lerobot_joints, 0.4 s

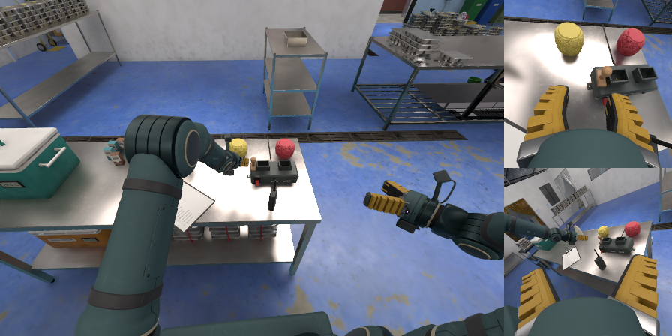R joints 56 6 1 135 77 70 44, 394 -349 357, 78 59 -21, 52 -79 -32, 87. L joints -25 60 -22 89 145 11 33, 725 2 177, 67 -28 -69, -32 -95 7, 52. Torso joints 115. Camera 91 -7 774, 70 -6 -71, -9 -100 0
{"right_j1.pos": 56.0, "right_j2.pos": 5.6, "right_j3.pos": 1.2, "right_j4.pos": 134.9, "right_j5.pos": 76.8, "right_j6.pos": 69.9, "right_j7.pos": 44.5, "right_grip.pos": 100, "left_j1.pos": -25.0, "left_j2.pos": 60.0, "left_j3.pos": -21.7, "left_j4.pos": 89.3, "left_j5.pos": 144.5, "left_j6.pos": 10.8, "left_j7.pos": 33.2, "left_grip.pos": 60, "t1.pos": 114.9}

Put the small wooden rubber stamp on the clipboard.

{"right_j1.pos": 56.0, "right_j2.pos": 5.6, "right_j3.pos": 1.2, "right_j4.pos": 135.0, "right_j5.pos": 76.8, "right_j6.pos": 70.0, "right_j7.pos": 44.4, "right_grip.pos": 100, "left_j1.pos": -33.9, "left_j2.pos": 73.5, "left_j3.pos": -32.3, "left_j4.pos": 76.8, "left_j5.pos": 144.7, "left_j6.pos": 11.6, "left_j7.pos": 45.3, "left_grip.pos": 58, "t1.pos": 115.1}
